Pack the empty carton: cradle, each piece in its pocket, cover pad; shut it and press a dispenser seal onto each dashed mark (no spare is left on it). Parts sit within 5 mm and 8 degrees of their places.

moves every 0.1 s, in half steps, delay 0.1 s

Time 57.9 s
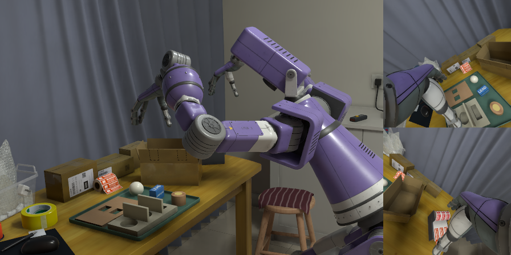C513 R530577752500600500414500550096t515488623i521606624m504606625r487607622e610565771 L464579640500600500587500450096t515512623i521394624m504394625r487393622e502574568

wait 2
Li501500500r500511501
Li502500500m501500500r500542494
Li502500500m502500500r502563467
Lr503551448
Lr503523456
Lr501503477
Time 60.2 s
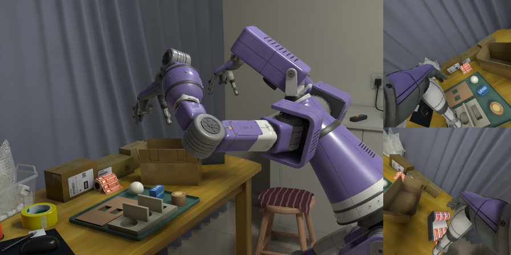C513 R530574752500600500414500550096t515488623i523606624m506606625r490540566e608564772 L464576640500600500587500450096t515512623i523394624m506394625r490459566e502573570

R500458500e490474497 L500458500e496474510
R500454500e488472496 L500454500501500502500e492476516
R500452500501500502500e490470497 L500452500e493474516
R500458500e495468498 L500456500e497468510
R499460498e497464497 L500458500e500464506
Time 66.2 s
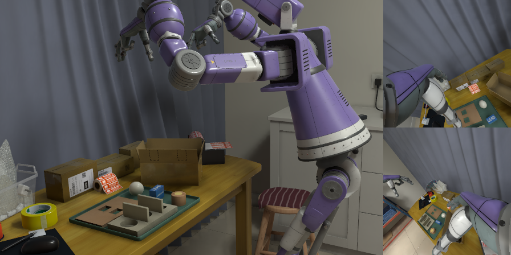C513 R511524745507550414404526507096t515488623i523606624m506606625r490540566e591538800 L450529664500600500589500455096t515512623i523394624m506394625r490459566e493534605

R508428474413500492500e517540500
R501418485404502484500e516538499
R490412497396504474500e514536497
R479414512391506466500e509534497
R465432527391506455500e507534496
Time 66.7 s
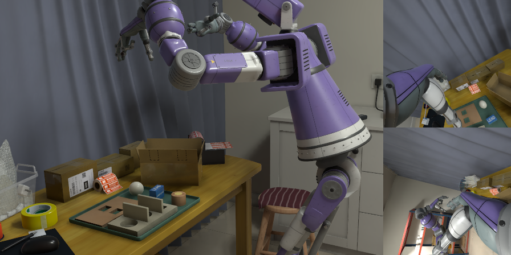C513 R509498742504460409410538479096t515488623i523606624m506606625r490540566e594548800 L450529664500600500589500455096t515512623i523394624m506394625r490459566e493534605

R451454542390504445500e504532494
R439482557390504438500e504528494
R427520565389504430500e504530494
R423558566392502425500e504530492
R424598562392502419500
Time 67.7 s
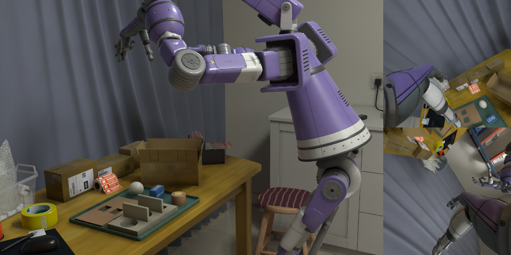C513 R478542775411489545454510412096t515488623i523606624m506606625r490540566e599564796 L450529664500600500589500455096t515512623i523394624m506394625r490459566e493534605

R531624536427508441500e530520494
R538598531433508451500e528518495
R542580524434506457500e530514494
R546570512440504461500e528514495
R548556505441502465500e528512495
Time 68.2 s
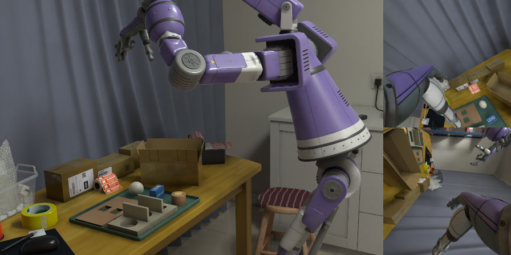C513 R490572782425557533446477419096t515488623i523606624m506606625r490540566e608569794 L450529664500600500589500455096t515512623i523394624m506394625r490459566e493534605

R550548498444500466500e527512493
R549534494448500471500e525508493
R545522491452498476500e523506494
R543514489455496480500e521506495
R540506488460496482500e520504495
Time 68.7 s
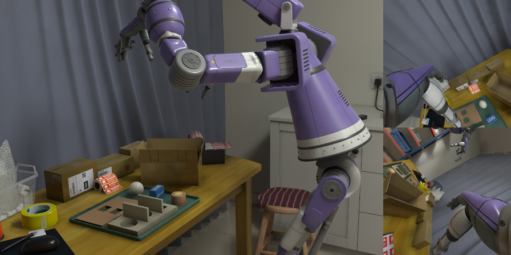C513 R504581778443582497439455435096t515488623i523606624m506606625r490540566e615571793 L450529664500600500589500455096t515512623i523394624m506394625r490459566e493534605

R537502490465496485500
R531496491469496490500
R527496493473496490500
R521494495478496493500
R518494496484496495500
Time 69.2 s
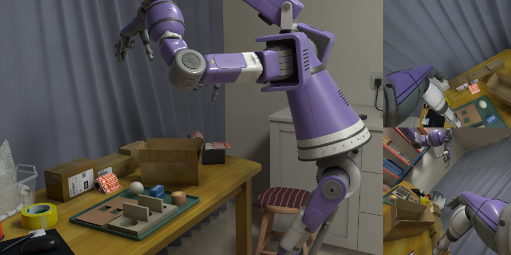C513 R512581775452583472435445447096t515488623i523606624m506606625r490540566e619572792 L450529664500600500589500455096t515512623i523394624m506394625r490459566e493534605

R513496495486498496500
R508496497490498497500
hold
R500500500
hold
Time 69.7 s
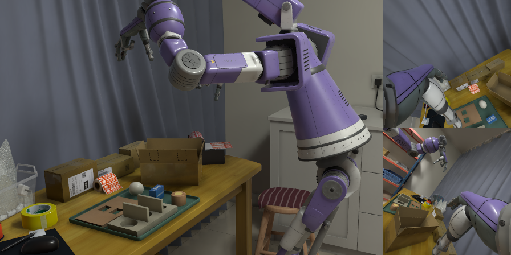C513 R514580774455582465435443450096t515488623i523606624m506606625r490540566e620572791 L450529664500600500589500455096t515512623i523394624m506394625r490459566e493534605

hold
R500506500t500503501i500494501m500497500 L500530487499516498500e516508467
R500514500t500505501i500492501m500495500 L502562476497532497500e532520440
R499518498i500493501m500495500 L502574468497538497500e536526439
R500518500t500505501i501495500m500495500 L502572468499538496500
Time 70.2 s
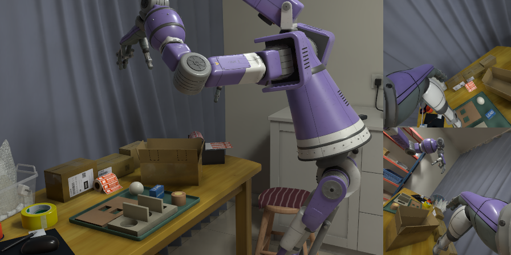C513 R514582774454582465435443450092t515492624i523598625m506602625r490540566e620573791 L451539660501600498579498439096t515512623i523394624m506394625r490459566e498537595

R500520500t500506500i501495500m500495500 L501572472499536496500
R500516500i500496500m500495500 L501570472499536498500
R500516500t500504500i500495500m500495500 L502570470497536497500
R500516500t500505500i500495500m500495500 L502570470497536497500
R500518500t500505500i500496500m500495500 L501572472497538497500
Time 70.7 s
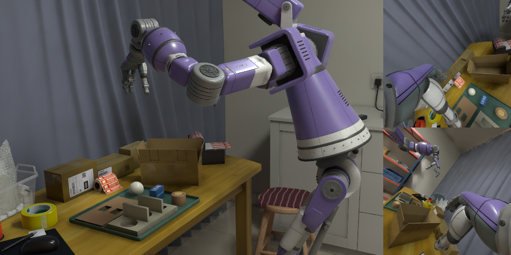C513 R514586774454582465435443450079t515499624i524591626m506595625r490540566e620575790 L451557652503600495556494417096t515512623i523394624m506394625r490459566e505542586

R500520500t500505500i500495500m500495500 L501572472497538497500
R501518502t500505500i500495500m500495500 L500570470497536497500
R500516500t500505500i500495500m500495500 L502572470497538497500
R500516500t500505500i500495500m500495500 L503572472497538497500
R500518500t500504500i500495500m500495500 L501570472497536497500
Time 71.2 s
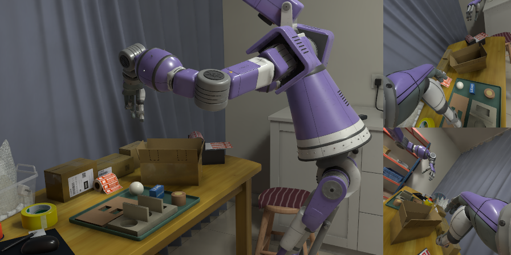C513 R515591774454582465435443450063t515507624i524583625m506587625r490540566e620577788 L452577644504600491523491403096t515512623i523394624m506394625r490459566e509545582

R500518500500502500500t500504500i500495500m500495500 L500572470497538497500
R500518500t500504500i500495500m500495500 L500572470497538499500
R500518500t500504500i500495500m500495500 L503572472497536497500
R500518500t500504500i500495500m500495500 L503572472497536497500
R500518500t500504500i500495500m500495500 L503570472497538497500
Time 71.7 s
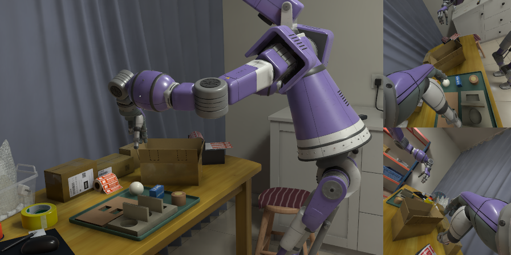C513 R514597774454582465435442451048t515513624i524575626m506579625r490540566e621580786 L452599635503599488484488402096t515512623i523394624m506394625r490459566e508552585

R502518499t500504500i500495500m500495500 L503572472497538497500
R500518500t500504500i500495500m500495500 L501570472497538497500
R501516502t500504500i500495500m500495500 L502568474497538499500
R500516500t500505500i500494500m500495500 L501564478496532499500
R500516500t500505500i500494500m500495500 L502568480496526499500
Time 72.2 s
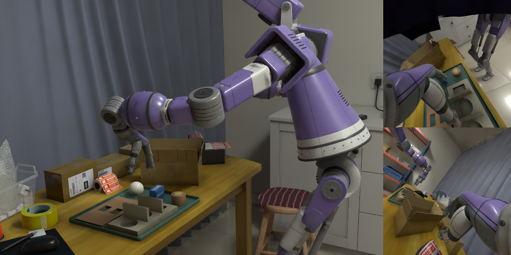C513 R515601774454582466435443451036t515519624i524568626m506571625r490540566e621581785 L453617628501599485453487413096t515512623i523394624m506394625r490459566e506559591

R500516500t500505500i500494500m500495500 L500568487498514501500
R500516500t500505500i500494500m500495500 L502568493
R500510500t500505500i500494500m501495500 L499548498500500500500
R500504500t500505500i500494500m501495500 L500526500
R500502500t499505500i500494500m500495500
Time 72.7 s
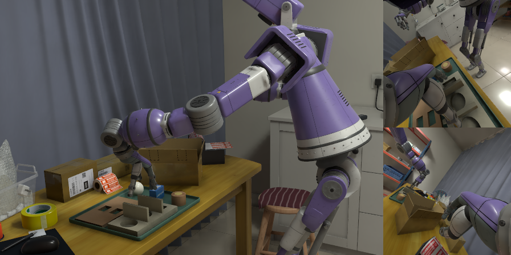C513 R515605774454582465435443451018t516527625i524557626m507563625r490540566e620583784 L453633626500599484445487417096t515512623i523394624m506394625r490459566e504566598

Rt499505500i500494500m500495500
Rt500505500i500495500m500495500 L499500498
Rt500505500m500495500
Rt500506500m500495500 L500500500
Rt500506500m500494500 L501504502
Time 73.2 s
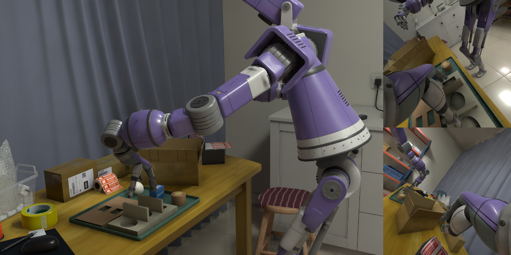C513 R515605774454582465435443451003t515535625i524551626m506555626r490540566e620583784 L453633626500599484445486417096t515512623i523394624m506394625r490459566e504566598

Rt500506500 L500528500
Rt500506500 L499552498
R500500500t500502499i500499499 L500552500
Rt501510497i499495498m499495498r500500499 L500538500t500497501i500506501m500503500
Rt502521491i497490495m499490494r500500497 L500526500t500492501i500511501m500508500
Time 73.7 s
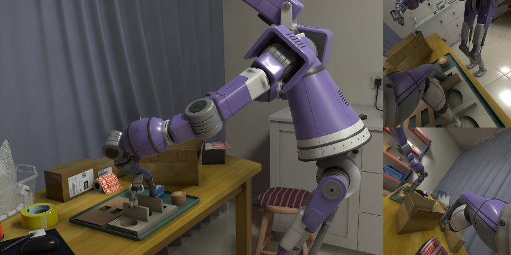C513 R515605774454582466435443451000t515540624i524550625m507551626r490540566e620583784 L453643626500599484445487417096t515512623i523395624m506394625r490459566e504569602

Rt504529485i495486493m498486491 L500514500t500488501i501514501m500512500
Rt502520491i497490496m499491495r500500497 L500506500t500488500i501505500m500512500
Rt501510496i497496499m498496498r500500497 Lt500497501i500501501m500499500
Rt500499499i497501500m499500500 Lt500493502i499505501m500501500r500500498
Rt500499500i498500500m499500500r500500497 Lt500488503i499509502m500504501r500500497
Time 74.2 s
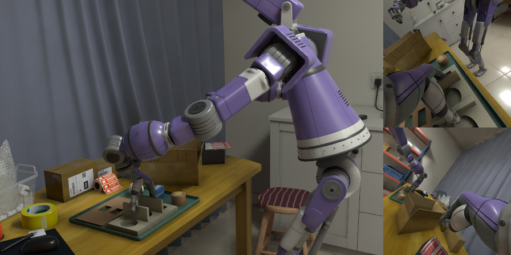C513 R515605774454582466435443451000t515543623i524549625m506549625r490540561e620583784 L453645626500599484445487417088t515505624i524403625m506402625r490459565e503571604

Rr500501498 Lt500486502m500506500
Lt500485501i499510501m500507500r500500497
Rr500501500 L500498500r500500497
Rr500500501 L500476500
L500450500498496501500i500510501r500500497
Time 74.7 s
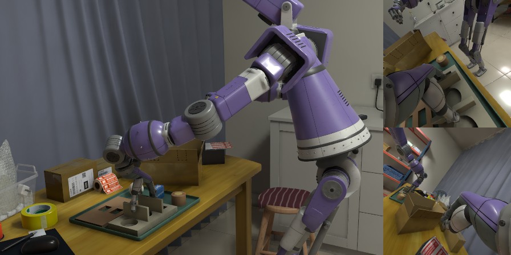C513 R515605774454582465435443451000t515542623i524550626m505550625r490541559e620583784 L453643626500599484445487417083t515502625i523404625m506403625r490459561e504570602

Rr500500501 L500434500500482500500e510468456
L500430500500470500500r500499497e515464451
L499434504500464500500e518468454
L501434510502462499500
L503442520502462499500t501488502i499510501r499499499
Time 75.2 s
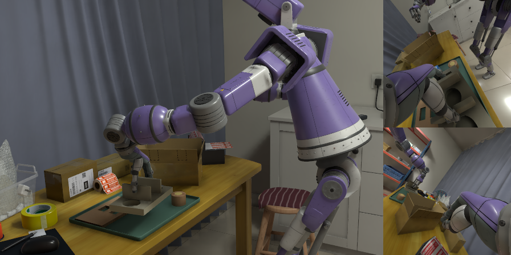C513 R515605774454582465435443451000t515542623i524550626m505550625r490541560e620583784 L453625627504599484469486406083t515502624i524404625m506403625r490458557e508561590

L506450530500462500500
L507458540500464500500
L509460550502464499500
L510464554502464499500
L513464557500462500500
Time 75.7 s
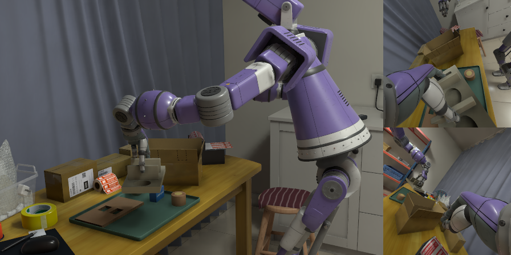C513 R515605774454582465435443451000t515542623i524550626m505550625r490541560e620583784 L455613638509599486504486401084t515502625i524404625m506403625r489458557e511556584

L513466557502462499500
L511464557502462499500
L511466557499462498500
L512466559499462498500
L512468559502464499500
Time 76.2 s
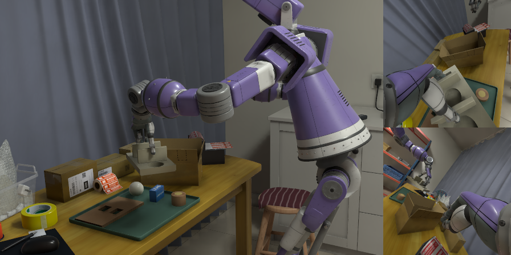C513 R515605774454582466435443451000t515542623i524550626m505550625r490541560e620583784 L459603654514599490539485409084t515502625i524404625m506403625r489458557e511554584

Rm501499499 L512472559503464501500
L514478559502462499500
L514482561500462500500
L513488563500464500500e476518536
L512492566502464499500e473520543
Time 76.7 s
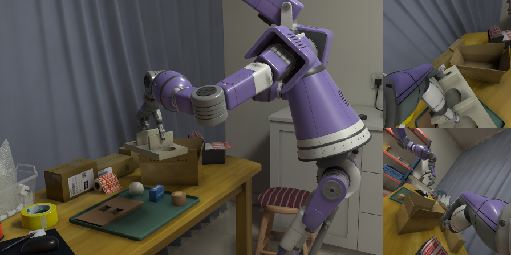C513 R515605774454582466435443451000t515542623i524550626m507550625r490541560e620583784 L463598672515599496568486428084t515502625i524404625m506403625r489458557e506558590

L514498565502462499500
L516500564500462500500
L515500569500462500500
Rt501502499i499498499 L515500569499464498500
L515500567499464498500
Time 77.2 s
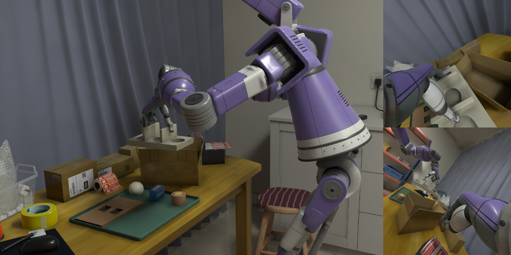C513 R515605774454582466435443451000t515542623i524550625m507550625r490541560e620583784 L467597690516599502589486456084t515502625i524404625m506403625r489458557e499566607

Rm499499500 L514500565500464500500
L516504564500462500500
L514508565500464500500
L514512571500480500500
L518518576500494500500
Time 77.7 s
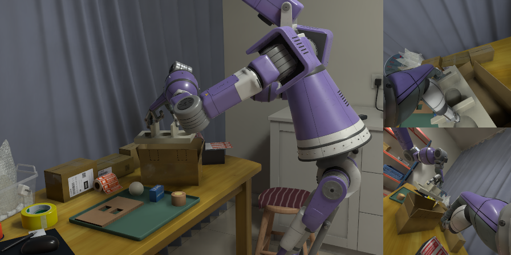C513 R515605774454582466435443451000t515542623i523550625m506550625r490541560e620583784 L470598707515599507598486484084t515502625i524404625m506403625r489458557e495571626

L518522576e501506570
L515522567
L509516544
L505508521
L503502508
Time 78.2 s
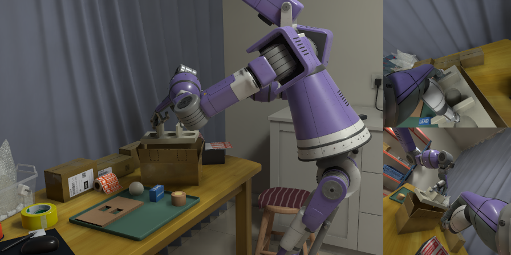C513 R515605774454582465435443451000t515542623i523550625m506550625r490541560e620583784 L474604723515599507598486485084t515502625i524404625m506403625r489458557e496573643

hold
L500500500
hold
L500506500t502488501i499510501r500499499
L502540499501498504500
L504578499502498506500
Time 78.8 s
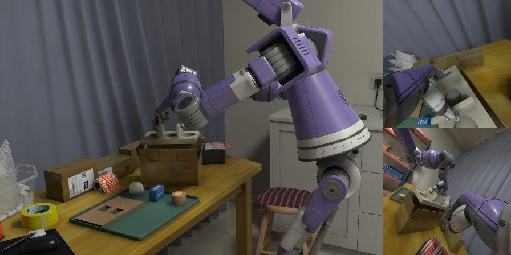C513 R515605774454582465435443451000t515542623i523550625m506550625r490541560e620583784 L474605724515599507598486485084t516502625i523404625m506403625r489457556e496574644

L504588499501498504500
Ri500499499 L500580500
L500570500e515518495
L500564500e511514496
L499558498t499488501
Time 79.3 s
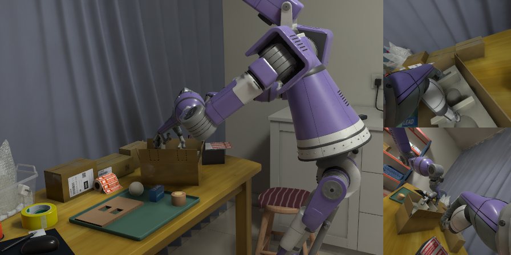C513 R515605774454582466435443451000t515542623i524550625m506550625r490541560e620583784 L474627724512599508598489486084t517502625i523404625m506404625r489457556e501582641

L502558499
Ri500498500 L500556500
L500554500
L500540500
L500524500
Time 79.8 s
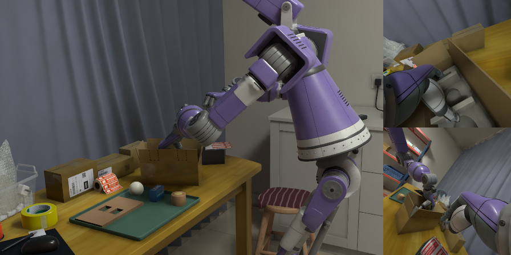C513 R515605774454582465435443451000t515542623i525550625m506550625r490541560e620583784 L474643724513599508598489486083t515502624i523404625m506404625r489457556e506588642

L500508500
hold
hold
Ri499498499 L500500500500508500500
L500500500500516500500
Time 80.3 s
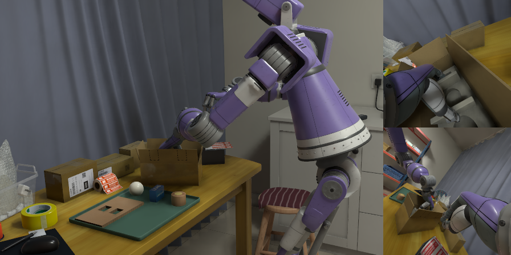C513 R515605774454582466435443451000t515542623i524550625m506550625r490541560e620583784 L474644724512599508598489486083t515502624i523404625m506404625r489457556e506588642

L501498502500526500500
L501498502500532500500e486484484
L501500502500534500500
L501500502500536500500
L501500502500536500500
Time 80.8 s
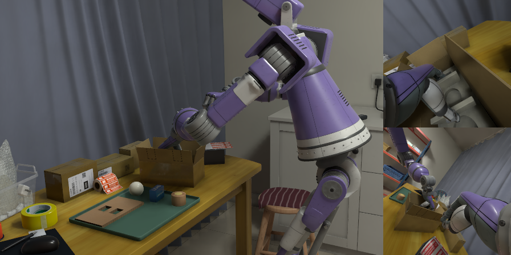C513 R515605774454582465435443451000t515542623i524550625m506550625r490541560e620583784 L474645724514599503589489456083t515502624i523404625m506404625r489457556e503584638

L499498503502534499500
L501498502500534500500
L501500502500534500500
L501500504500536500500
L501498502500536500500
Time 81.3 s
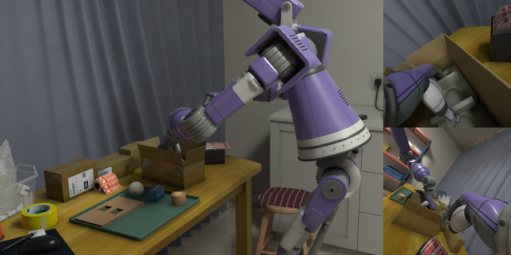C513 R515605774454582465435443451000t515542623i524550625m506550625r490541560e620583784 L475644725514599498569489429083t515502624i523404625m506404625r489457556e501581636

L501500502500534500500
L501500502502536499500e485480501
L501500502502536499500
L501498502500534500500
L503498503500534500500
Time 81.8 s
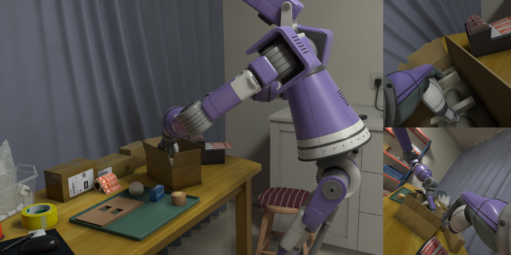C513 R515605774454582465435443451000t515542623i524550625m506550625r490541560e620583784 L475644725513599494545489411083t515502624i523404625m506404625r489457556e498577636

L501498504500536500500
L501500504500536500500
L501500502500536500500
L503500501500536500500
L503500503500534500500
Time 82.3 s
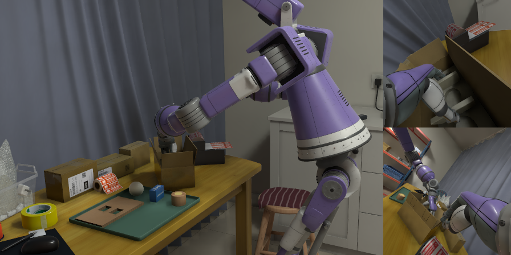C513 R515605774454582466435443451000t515542623i524550625m506550625r490541560e620583784 L475644726510599490509489401083t515502624i523404625m506404625r489457556e497575640

L501500502500534500500
L501500502500536500500
L503500501500536500500
L503498503498536501500
L501498502498536501500
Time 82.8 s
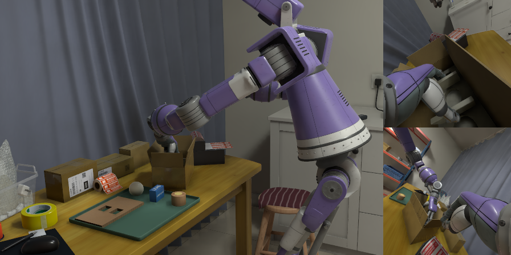C513 R515605774454582466435443451000t515542623i524550625m506550625r490541560e620583784 L476644726507599487476489404083t515502624i523404625m506404625r489457556e497574648

L501500502500534500500
L501502502500528500500
L501500502500520500500t500491501i499507501m501504500
L500500500500510500500t500497500i500502500m500501500
L500504500t500501500i500499500m500499500
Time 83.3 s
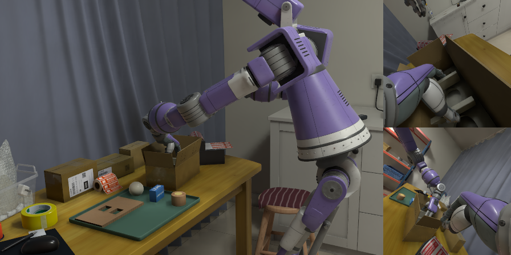C513 R515605774454582466435443451000t515542623i524550625m506550625r490541560e620583784 L476644727504599486455489411084t515502624i523404625m506403625r489457556e498574654

Lt500501500i500499500m500499500
Lt500502500i500498500m500498500
Lt500502500i500498500m500498500
Lt500504500i500496500m500496500r500501502
Lr500501505
hold
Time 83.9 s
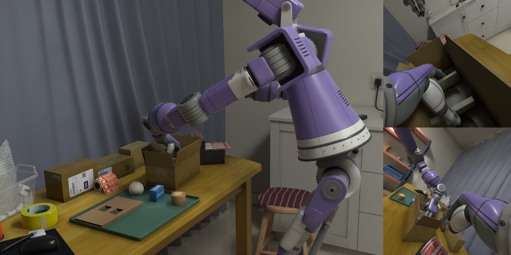C513 R515605774454582465435443451000t515542623i524550625m506550625r490541560e620583784 L476645727504599485455489412092t515507624i523400625m506400625r489457556e498574655

L500496500r500501505
L500478500r500501505
L500456500r501501504e483478481
L500428500r501501503e476466474
L499410498500500500500t500495500i500504500m500503500e476462472
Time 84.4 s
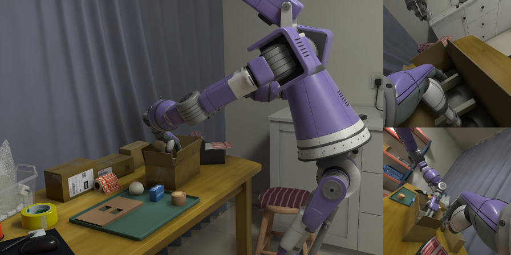C513 R515605774454582465435443451000t515542623i524550625m506550625r490541560e620583784 L476638727503599485455488412096t515509624i523398625m506398625r490459565e495569651

L500402500503500501500t500493500i500506500m500505500r500501501e478460472
L500402494504500501500
L495414474508500499500t500496500i500504500m500505500
L488428451511498501500t500496501i500502500m500502500
L480456424509498501500t500490501i500505501m500504500r500500499
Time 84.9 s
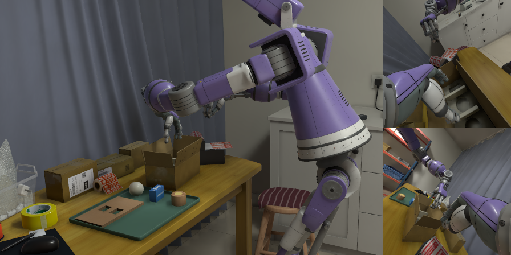C513 R515605774454582465435442451000t515542623i524550625m506550625r490541560e620583784 L475615725502599489455491411083t515502624i523404625m506403625r490460566e490562643

L477482409508498499500t500499500i500501500m500502500r500500501
L474496401508498499500r500500501e512494407
L474500401509498501500e516492410
L475500403509500501500e521494419
L475502403506500500500t500501500e523494425
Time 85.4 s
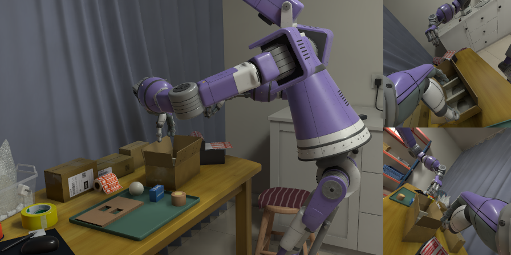C513 R515605774454582465435443451000t515542623i524550625m506550625r490541560e620583784 L468608698501600499457500410078t515499624i523407625m506406625r490460567e494559613

L473502403506498500500e525490430
L476514405508498499500e529494435
L480534422509498501500
L483562438509498501500
L491580469509498501500
